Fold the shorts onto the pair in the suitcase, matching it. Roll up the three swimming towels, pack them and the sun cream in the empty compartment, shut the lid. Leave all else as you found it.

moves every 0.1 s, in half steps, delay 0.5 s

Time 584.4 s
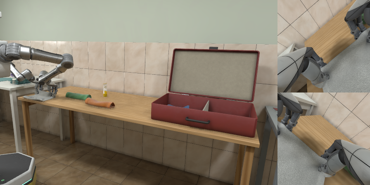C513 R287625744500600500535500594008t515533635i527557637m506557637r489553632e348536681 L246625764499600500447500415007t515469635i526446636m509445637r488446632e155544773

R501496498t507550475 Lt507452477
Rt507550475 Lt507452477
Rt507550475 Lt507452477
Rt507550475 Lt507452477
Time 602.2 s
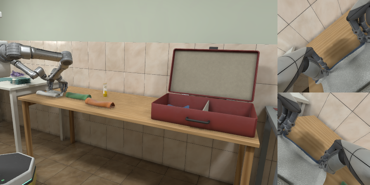C513 R301621775500600499536501593000t517541634i526552635m508554636r489551631e343531690 L260621794499600499451499413000t517458635i525445636m502447635r489450631e165539775

R481476459503500497500t506541477 L481474457502500500500t506456475e488490501
R478480456t506541477 L478482456504500499500t506456475e488492501
R478488454502500500500t506541477 L478488456t506456475
R478494454504500499500t506541477e506506490 L478494454503500497500t506456475
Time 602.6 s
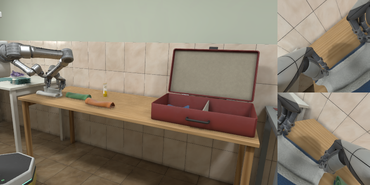C513 R298613768500600501536499593000t517541634i526552635m508554636r489551631e346525687 L257613788500600501451501413000t517458635i525445636m502447635r489450631e160534776

R478502454506500499500t506541477e502514493 L478502454505500497500t506456475
R478508454505500497500t506541477e502520493 L478508454505500497500t506456475
R478514454505500497500t506541477e500528494 L478512454505500497500t506456475
R479516458507500496500t506541477e500538492 L480518455507500496500t506456475
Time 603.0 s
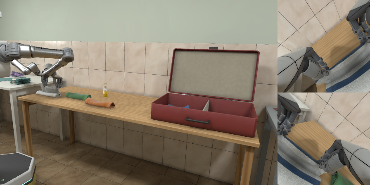C513 R294608760501600503536497593000t517541634i526552635m508554636r489551631e349523684 L253608779501600504451504413000t517458635i525445636m502447635r489450631e157532776

R481522459509500496500t506541477e498542492 L482522461507500496500t506456475
R486524469508500498500t506541477e497534495 L486524469507502496500t506456475
R488524476508500498500t506541477 L488524476508502498500t506456475
R491522482505500497500t506541477 L490522484506500499500t506456475
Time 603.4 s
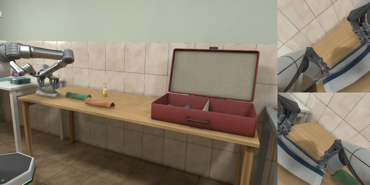C513 R290609750503600508536492593000t517541634i526552635m508554636r489551631e350526681 L249609769504600507451509413000t517458635i526445636m502447635r489450631e154536775

R493516487503500497500t506541477 L495516489503500497500t506456475
R496508493t506541477 L498508492t506456475
Rt506541477 Lt506456475
Rt506541477 Lt506456475
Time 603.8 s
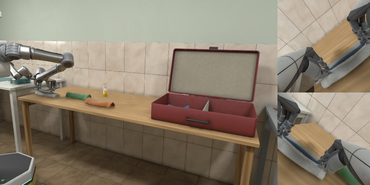C513 R286614743505599514536485592000t517542634i526552635m508554636r489551631e350534680 L245614762507599513451515414000t517458635i526445636m502447635r489450631e153543773

Rt506541477 Lt506456475
Rt505540479i492478488r500501500 L498498499t506457476m503511494r500498500
R499498496t502525489i496492496m499498497r499511502 L497498497t503473487i497512494m504501497r500491502
R497498495t497492500i502520503m499516500r499527503 L496498493t497507499i500485501m504481502r499471503
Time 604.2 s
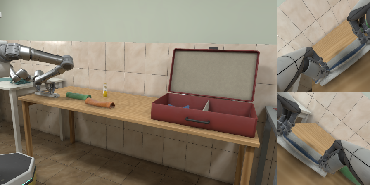C513 R285617741507598516536483592000t517542634i526552635m508554636r489551631e349539679 L244617760508598515451518414000t517458635i526444636m502447635r489450631e153548772

R496498493t495469501i502535502m500536501r500536501 L496498491t495531499i501468500m503463501r500460503
R496498491t494461501i500533500m499532500r501526499 L496498493t494538500i499463499m502463500r500466499
R496498491t495471500i497528496m499524498r501512498 L496498493t495529500i498473498m501477499r501482497
R496498493t498490499i495521494m498518496r500509498 L496498491t498511499i498490498r500493498
R496498493i496515495m499514497 L496498491t500501500i499499500m500499500r500498499
R496498493i498509497 L496496493
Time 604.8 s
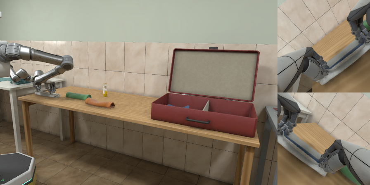C513 R285617740507598516536483592004t517542633i526562637m507563636r488569634e349539679 L244617759509598515451518414006t517459633i526438636m506436636r488432634e153548772

R495494489i499502500m501503500 L496494491
R495490487498498500500i500498501m501499500 L495492487499500502500
R494486485495498503500i500495502m502497501e504482501 L494488485495500503500
R492484485493498504500i501494502m502495501 L494482483493502504500e502480508
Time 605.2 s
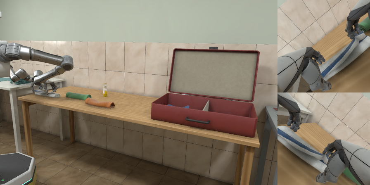C513 R284617739507598516536482592075t512507634i524599633m505598634r489591632e349540679 L243616758508598515451518414071t512493634i524406635m507406635r489406632e152548771

R493480489490498502500i501493503m502495502 L493478489493502504500e500472508
R497476495490498502500i500494502m501495501 L497476495491502506500
R501474504491498504500i500494502m501495501 L503476503489502507500
R505476513489498505500 L507476513491502504500
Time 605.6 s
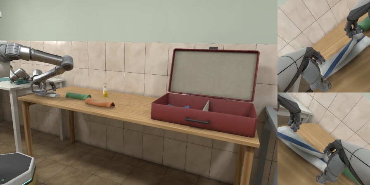C513 R283615736506599515535484592079t512508634i523603632m505602633r489594631e349540678 L242615756507599514451516414070t512492634i524406636m507406635r488406631e152549771

R509480518490498502500m500498500 L509478518493502504500
R510482522492500502500i501500500m499500500 L510482522493502504500
R509486518494500501500 L509486518495502503500
R508490515 L506490515497500503500
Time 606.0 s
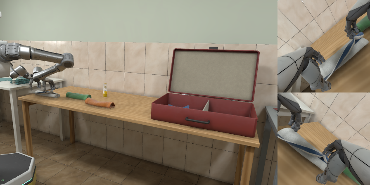C513 R282611735503600508534491594072t512508634i524596635m507596635r489594631e350534679 L241611754504600508449508414070t512492634i524406636m507406635r488406631e153544773

R504492507498500500500 L504494507
hold
R500498498
hold
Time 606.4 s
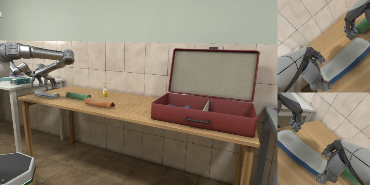C513 R284607739501600501534499594069t512508634i525593636m507594635r489594631e351527679 L243607758500600502448502415070t512492634i524406636m507406635r488406631e152537774

hold
hold
R499502502499498502500t499496499i500505499m500504500r500504500 L500502502498500500500t499504500i500496500m500496500r500496500
R500506506497498503500t499492499i500508499m500508500r500508500e496492507 L503506505494500501500t499507500i500492500m500493500r500492500
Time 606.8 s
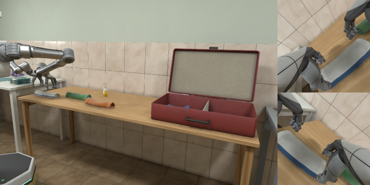C513 R285606740500600500534500594069t512508634i525593636m506594635r489594631e351525680 L244606760499600501448500415070t512492634i524406636m507406635r488406631e153535775

R503512512493500504500t498490500i500510500m500510500r500510500 L508512508491502504500t498510500i500490500m500490500r500490500
R502516514489500505500 L511516512489502505500e511490503
R502522516487498505500 L511520512487500505500e513492503
R500526516485498508500 L511526512485500506500e517494502
R500530515484498508500 L509530510485502506500e513500501
R500532508485500508500 L506532507487502505500
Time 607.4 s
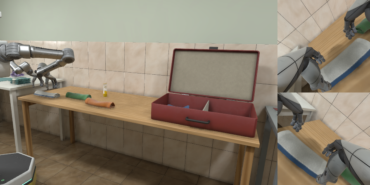C513 R285607741499600498533502594077t511505633i525598635m506598635r489598631e351524680 L245607760499600498448498415077t511495634i524402636m507402635r488402631e153535775

R500534502493500504500 L500534502493500504500
R500536498 L500536498
R500534498 L500534498500500500500
R500528498 L500528498
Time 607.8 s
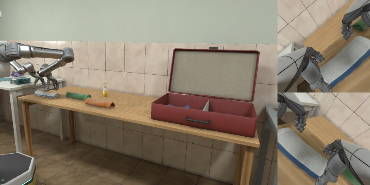C513 R286612744496599490532511594091t510497634i525604636m507604635r489605631e350523683 L247611762495599490448488416091t510503634i524396636m507395635r488395631e155533776

R500522498 L498522499
R499518496 L498516499
R499514496i500502499
L500502498
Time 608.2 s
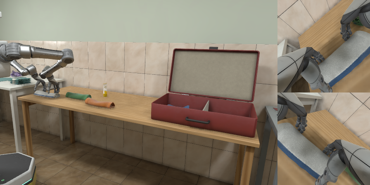C513 R286621746491598481531521593091t510497634i525604636m507604635r489605631e348527684 L248620764491598482448479417091t510503634i524396636m507395635r488395631e157537775

Li501499499
Ri500502500
Ri500499500m500499501r500499500 Lt500501499m500501500r500501500
Rt501503500i500494501m500495501r500495500 Lt500498499i500504500m500504500r500504500
